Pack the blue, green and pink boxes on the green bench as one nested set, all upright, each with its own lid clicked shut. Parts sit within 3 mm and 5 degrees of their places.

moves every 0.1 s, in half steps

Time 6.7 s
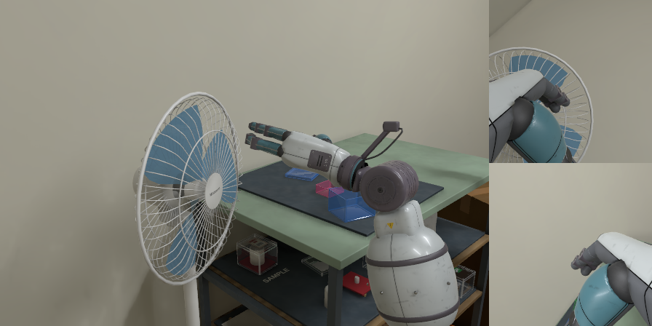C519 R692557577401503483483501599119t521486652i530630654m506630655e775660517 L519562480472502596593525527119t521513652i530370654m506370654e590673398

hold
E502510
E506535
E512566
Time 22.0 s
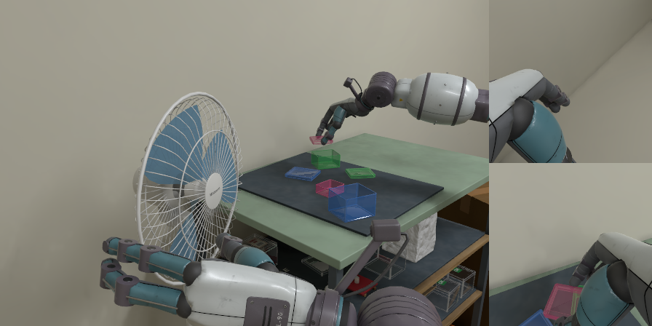C519 R558602612444582493487500599033t522520653i522592654m509555581e697572539 L479562364438502578576525560119t521514652i530370654m506370654e576673314

R515528454499462502500
R515530454499462502500
R516534450498460499500
R514534448498460499500
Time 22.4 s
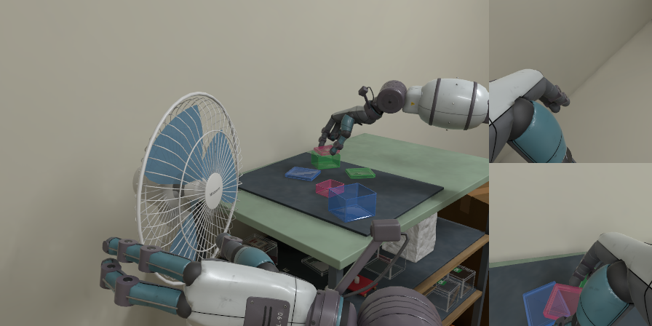C519 R561607602446582480464499593033t521520653i522592654m509555581e704573537 L479562364438502578576525560119t521514652i530370654m506370654e576673314

R515534446500462500500
R515532444500466500500
R515528446498472501500
R514522450498478501500
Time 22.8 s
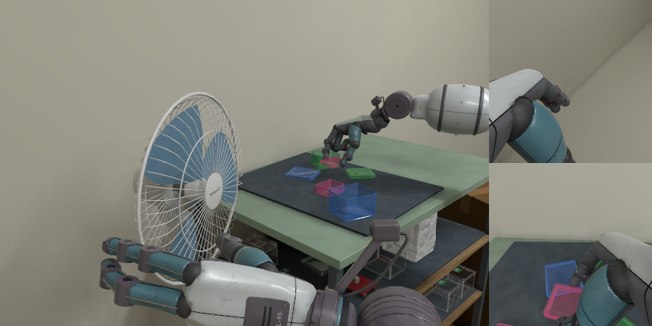C519 R565614589454582467441499580033t521520653i522592654m509555581e710574536 L479562364438502578576525560119t521514652i530370654m506370654e576673314

R511516459498486499500
R508508471498492499500
R503504482
hold
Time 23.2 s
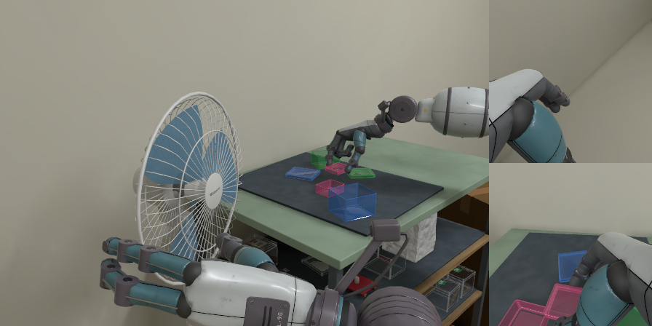C519 R567616583456582463435500576033t521520653i522592654m509555581e713574535 L479562364438502578576525560119t521514652i530370654m506370654e576673314

hold
hold
R492500485501500498500
R482500466499500496500
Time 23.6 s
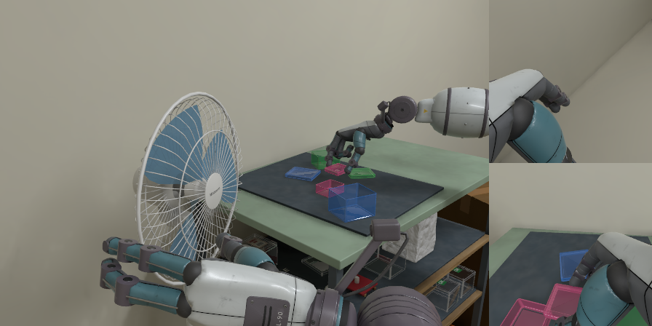C519 R566616581457582463435501576033t521520653i522592654m509555581e713574535 L479562364438502578576525560119t521514652i530370654m506370654e576673314

R471502447498502493500
R467504439496502491500e478496506
R468508442497502489500
R473508453498500491500
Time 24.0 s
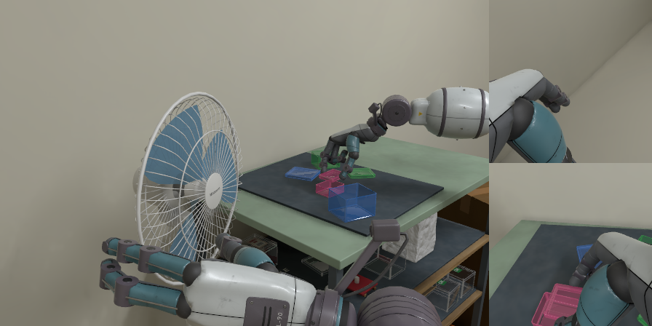C519 R560617569462584462437506577033t521520653i522592654m509555581e709573536 L479562364438502578576525560119t521514652i530370654m506370654e576673314

R484512469498500493500
R489512478
R496514491
R499514498
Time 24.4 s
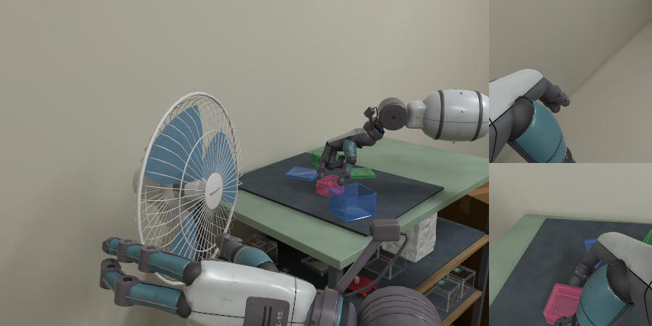C519 R558620565464585461437508577033t521520653i522592654m509555581e707574537 L479562364438502578576525560119t521514652i530370654m506370654e576673314

R498508501
R496502501
R494502500
R494504500
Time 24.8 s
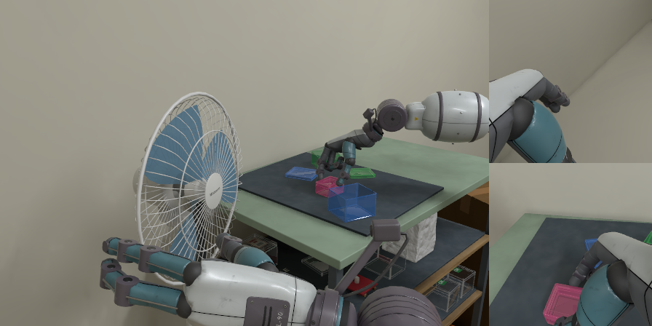C519 R557621565464584461436508577033t521520653i522592654m509555581e706574537 L479562364438502578576525560119t521514652i530370654m506370654e576673314

R496504501501500504500
R500504500502500507500
R502504499502500509500
R504506499502500509500
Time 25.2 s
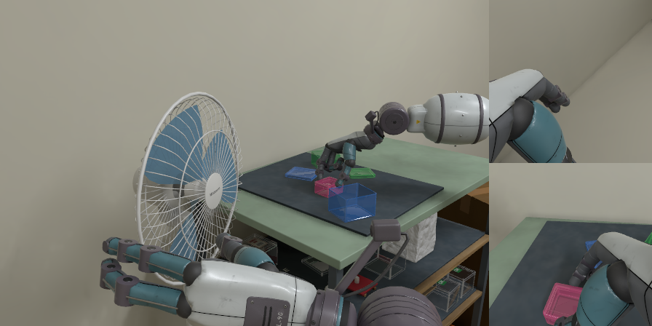C519 R557621565460583462436504577033t521520653i522592654m509555581e708575537 L479562364438502578576525560119t521514652i530370654m506370654e576673314

R502506501500500506500
R500506500501500504500
hold
hold
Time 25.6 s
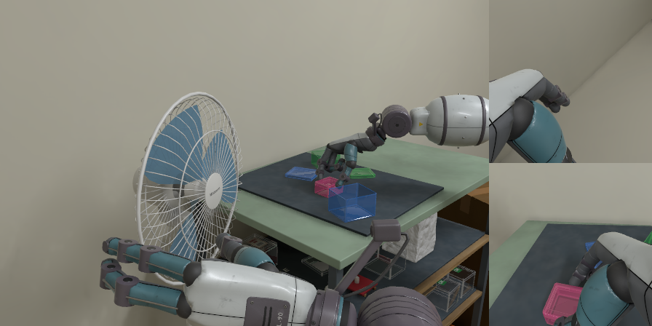C519 R557621565457582462436502577033t522520653i522592654m509555581e709575536 L479562364438502578576525560119t521514652i530370654m506370654e576673314

hold
R500508500
R500510500
R500510500
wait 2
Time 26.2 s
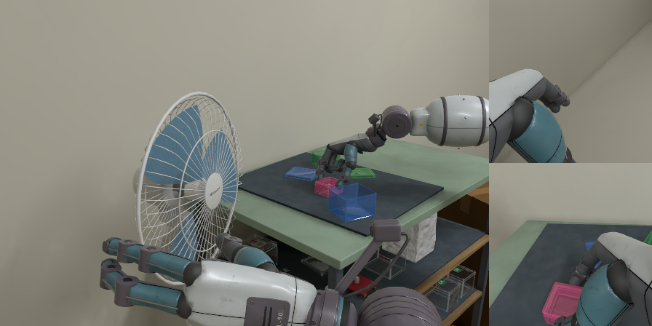C519 R557622565457582462436502577033t522520653i522592654m509555581e709575536 L479562364438502578576525560119t521514652i530370654m506370654e576673314

R498512499t500515498i501488499m500500501
R498516499t501526495i503477496
R498522499t502534491i504469492m500501500
R500528500t502534492m500501498
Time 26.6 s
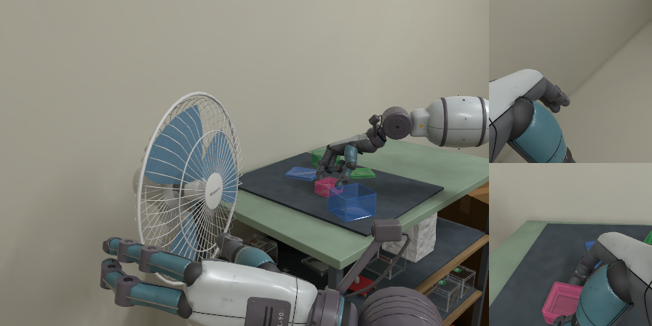C519 R557622565457582463436501577031t523521653i522591654m509555582e709575536 L479562364438502578576525560119t521514652i530370654m506370654e576673314

R500532500t501535491i504468491
R498534499t501534492i505468491m500500498
hold
hold
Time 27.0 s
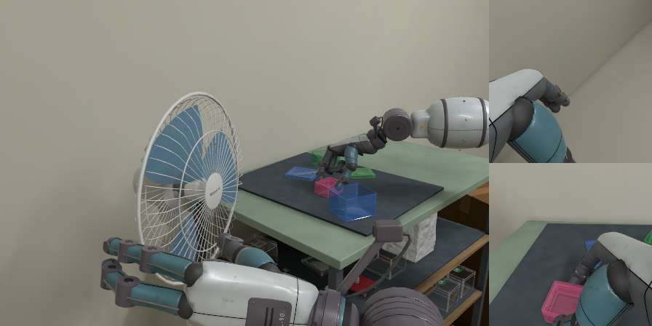C519 R557623565456582463436501577031t525521653i522591654m509555579e710575536 L479562363438502578576525560119t521514652i530370654m506370654e576673314

hold
R498528499
R498520499
R498512499
R498504499
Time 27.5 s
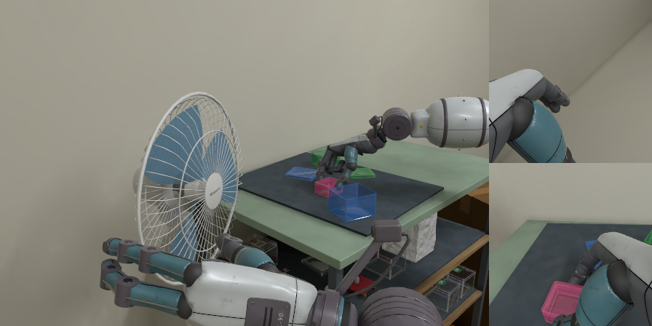C519 R557623565457582463436501577031t524521653i522591654m509555579e710575536 L479562364438502578576525560119t521514652i530370654m506370654e576673314

R498498499
hold
hold
hold
R498494499t501528494i504474494m500500499
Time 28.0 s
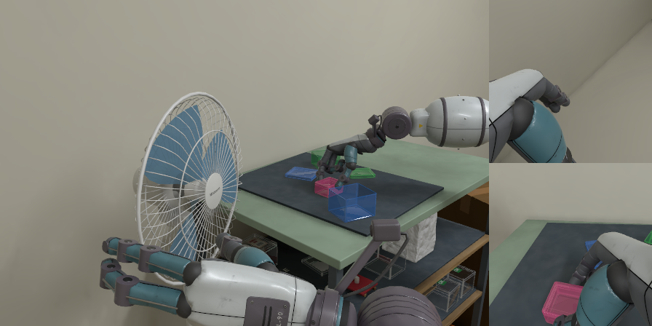C519 R557623565457582462436502577031t523521653i522591654m509555579e709575536 L479562364438502578576525560119t521514652i530370654m506370654e576673314

R500488500t501523496i503478496
R500482500t501520497i503481497
R502480501t501517497i502483497
R506476510500504500500t501516498i502484497
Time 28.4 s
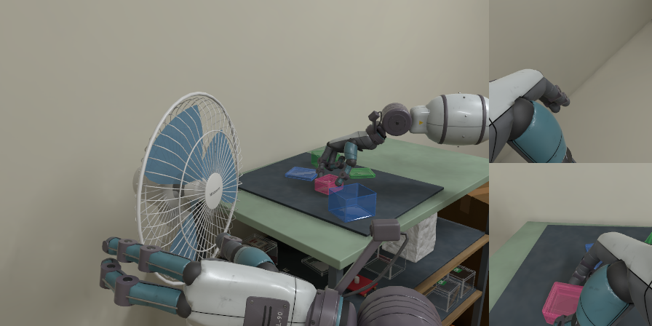C519 R557619565457582462436502577032t523521653i522592655m509555578e709575536 L479562364438502578576525560119t521514652i530370654m506370654e576673314

R510472523500508500500t501515498i502485497
R520468543500512500500t501514498i502486497
R529468560500516500500t501514498i502487498
R536470574500520500500t501513498i501488498
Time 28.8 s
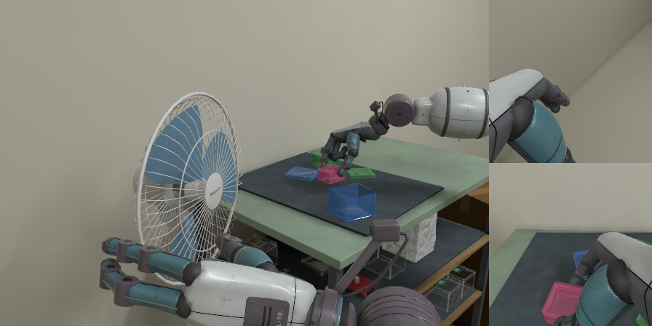C519 R561613573455582466442502582032t523521653i522591654m509555578e711573536 L479562364438502578576525560119t521514652i530370654m506370654e576673314

R540472583502522501500
R541474586502524501500e513486497
R541478586502524501500
R540480588502522501500
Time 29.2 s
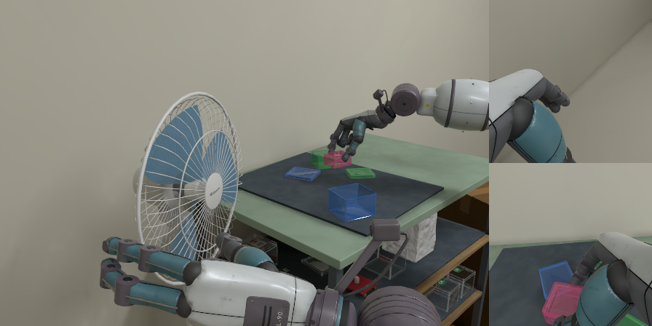C519 R569608591449582474456501590032t523521653i522592655m509555578e714571535 L479562364438502578576525560119t521514652i530370654m506370654e576673314

R542486588500522500500
R542488590500522500500
R540490588502520501500
R538494583502516501500
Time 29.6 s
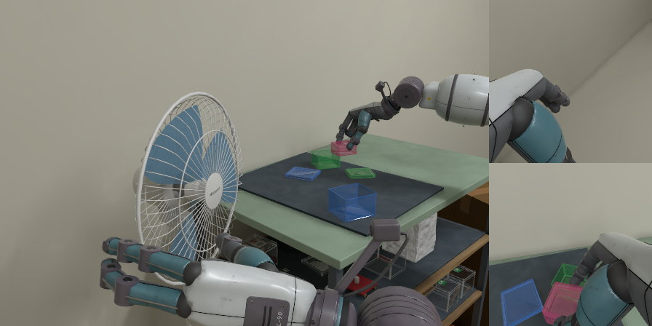C519 R577605610446582482470502595032t523521653i522592655m509555578e714571535 L479562364438502578576525560119t521514652i530370654m506370654e576673314

R535500576502514501500t501512499i501489499
R530506566502512499500
R525508554502508499500
R516508540
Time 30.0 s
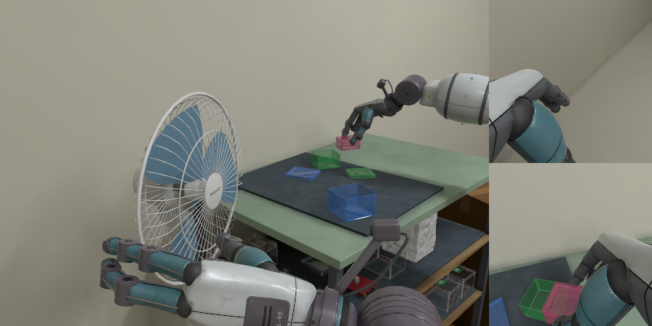C519 R583606624445582486477501597032t523521653i522592655m509555578e712572536 L479562364438502578576525560119t521514652i530370654m506370654e576673314

R512506526500502500500i501488498
R505504512t501511499
R503500505
hold
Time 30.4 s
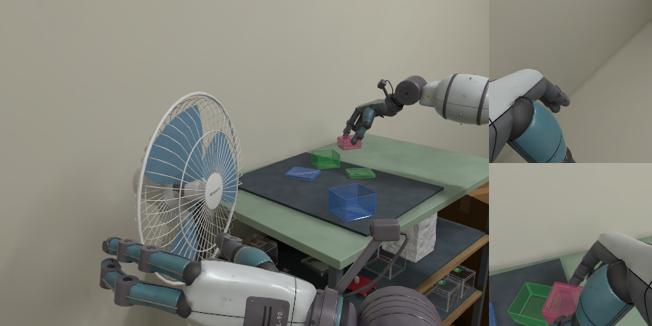C519 R585607628445582487478501598032t523521654i522592655m509555578e711572536 L479562364438502578576525560119t521514652i530370654m506370654e576673314

hold
R482500499e489496501
R461502498e469498508
R439504496e454504508
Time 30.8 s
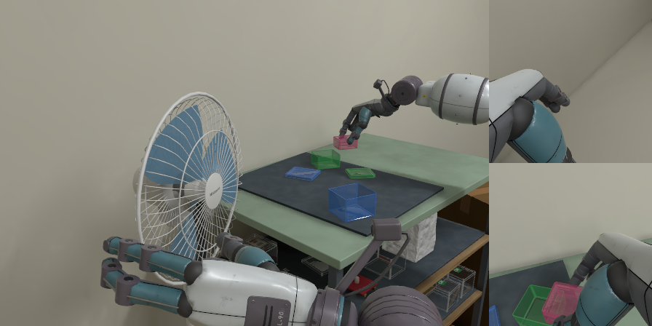C519 R580607627444582487478501598032t523521654i522592655m509555578e708572537 L479562364438502578576525560119t521514652i530370654m506370654e576673314

R431508496502498501500e445508512
R432508498
R440512498502498501500
R455510498
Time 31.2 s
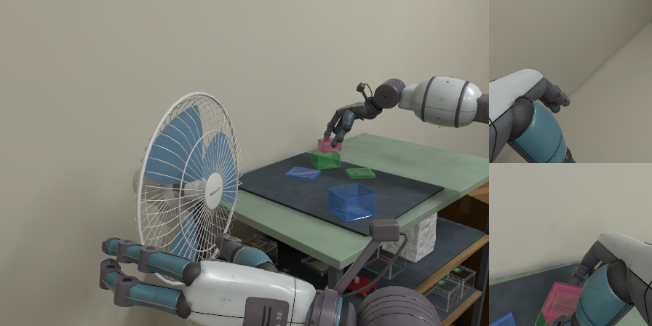C519 R567609627445582486477500597032t523521654i522592655m509555578e697574539 L479562364438502578576525560119t521514652i530370654m506370654e576674314

R471514498
R487514501
R496518499
R500524500
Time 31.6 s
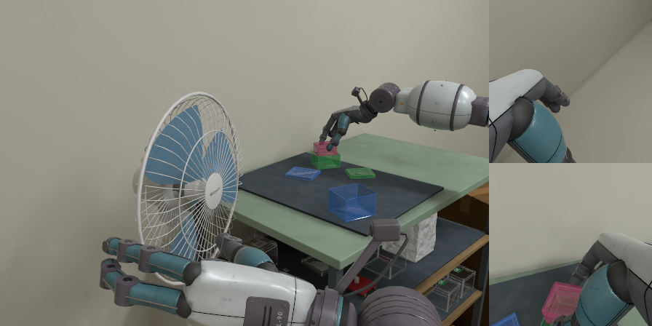C519 R564612627444582487477500597032t523521654i522592655m509555578e693575539 L479562364438502578576525560119t521514652i530370654m506370654e576674314

R500528500
R500522500
R500514500
hold
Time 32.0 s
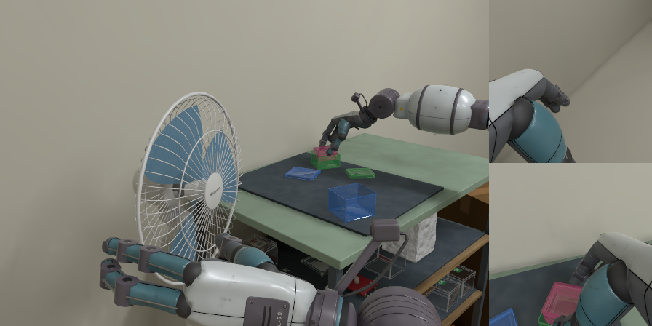C519 R564616627444582487477500597032t523521654i522592655m509555578e694576539 L479562364438502578576525560119t521514652i530370654m506370654e576674314

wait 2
Rt501506499i501494499
R500502500t499500500i500499500
Rt500499500i500501500
hold
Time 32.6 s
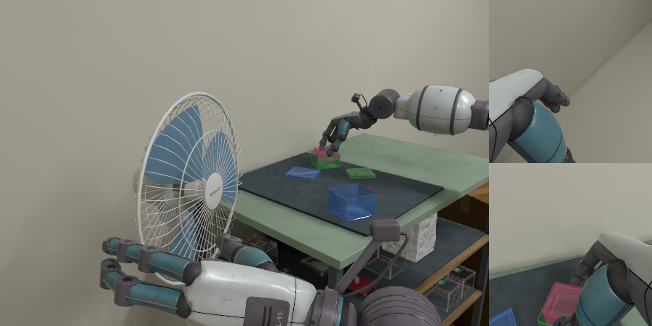C519 R564616627444582487477500597035t523519654i521593655m509555578e694576539 L479562364438502578576525560119t521514652i530370654m506370654e576674314

Rt500499500i500501500
R500496500i500501500
R500490500t500495500i500505500m500500501
R500486500t499493500i500509500m500499507
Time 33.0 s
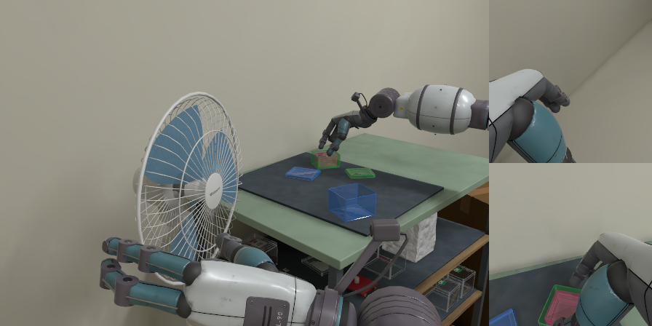C519 R564615627444582487477500597039t523516654i521597655m509555579e694576539 L479562364438502578576525560119t521514652i530370654m506370654e576674314

Rt499491500i500511500m500498509
Rt499490500i500511500m500498509
Rt499490500i500510500m500500507
Rt499490500i500510500m500501505
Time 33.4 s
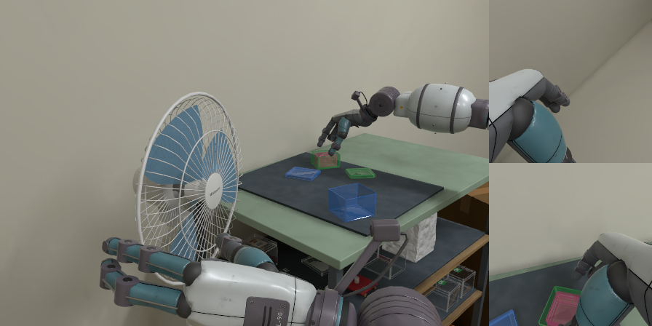C519 R564614627444582487477500597057t522505654i521610655m509553590e694576539 L479562364438502578576525560119t521514652i530370654m506370654e576674314

Rt499494499
R499498496m500501502
R502498486
R505500472
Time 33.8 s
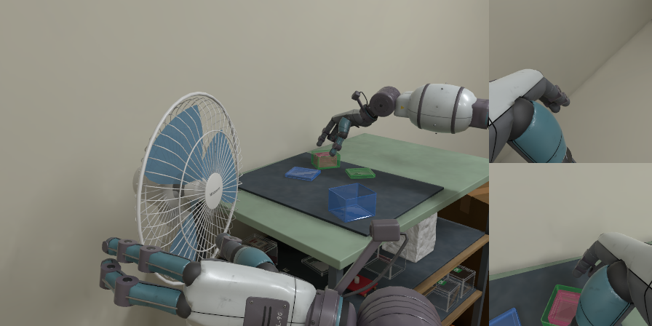C519 R564614625444582487477500597064t521500653i521615655m509555592e694576539 L479562364438502578576525560119t521514652i530370654m506370654e576674314

R512500458500502500500
R514500450
R511500453
R507502467
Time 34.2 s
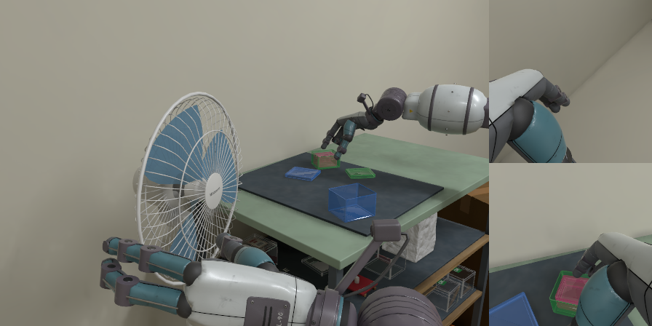C519 R567614616444582488478499598064t521500653i521615655m509555593e702575538 L479562364438502578576525560119t521514652i530370654m506370654e576674314

R503512482498500501500
R502522494
R500522500
R500514500
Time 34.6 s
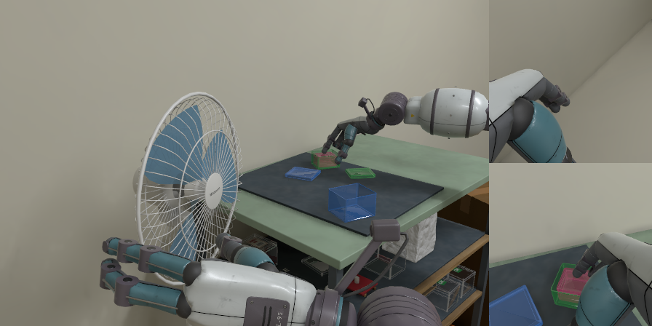C519 R567617614444582487478500598064t521500653i522615655m509555593e704575537 L479562364438502578576525560119t521514652i530370654m506370654e576674314

hold
R501506498i500500499
R501504498i499499499
R503504497
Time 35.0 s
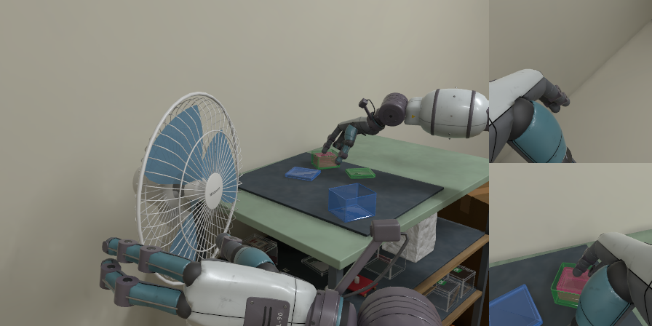C519 R567618614444582488478499598065t521500653i522617654m509555593e705575537 L479562364438502578576525560119t521514652i530370654m506370654e576674314

Ri499498500
R501502498
R498492499i499497500
R500480500i499497501
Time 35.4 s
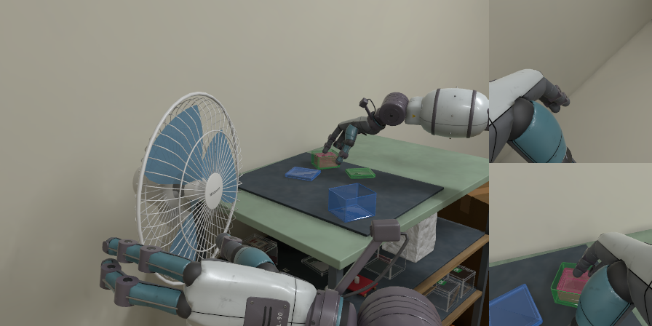C519 R567617614444582487478500598064t521500653i521615654m509555593e705575537 L479562364438502578576525560119t521514652i530370654m506370654e576674314

R510474503
R524478504i500501500
R535486508
R539492510
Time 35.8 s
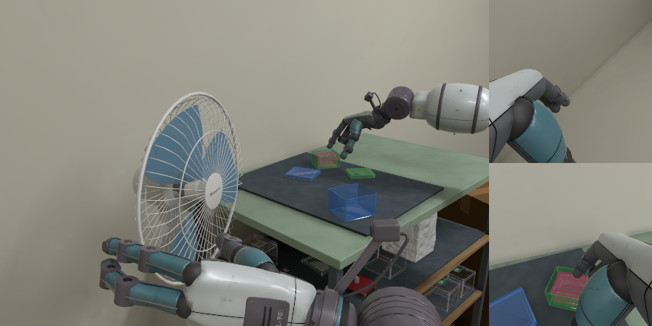C519 R572613615444582487478500598064t521500653i521615654m509555593e708574537 L479562364438502578576525560119t521514652i530370654m506370654e576674314

R527498507
hold
hold
hold
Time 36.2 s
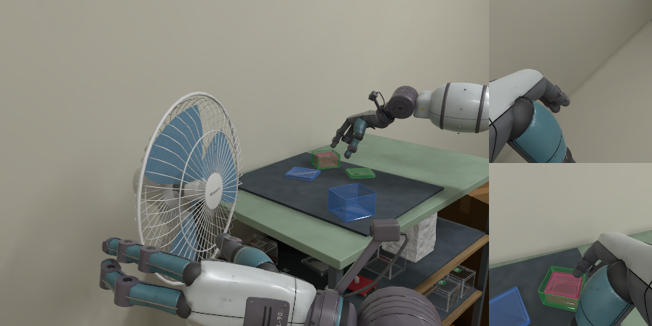C519 R574613615444582487478500598064t521500653i521615654m509555593e710573536 L479562364438502578576525560119t521514652i530370654m506370654e576674314

R515490492499502502500t500504500i500497500
R532484482498504506500t501505501i501496501
R552490471498508514500t501515501i501486501m500499498
R562506463497514520500t500503500i500497500m500499500
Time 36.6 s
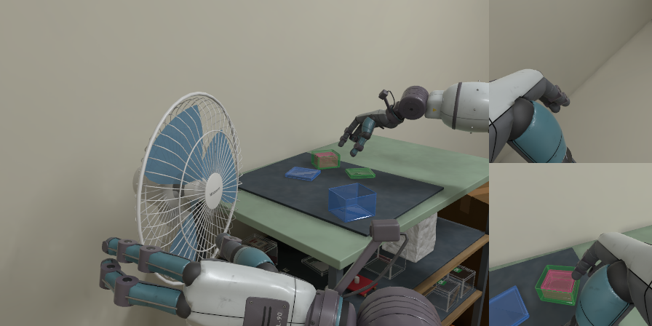C519 R582611611438578489482499598050t522509654i522606655m509554592e718572534 L479562364438502578576525560119t521514652i530370654m506370654e576674314

R567522458495516526500t500510500i500491500m500500498
R565532458495516526500t500495499i500506499m500500501
R558534462496512524500
R548530468497510518500i500506500
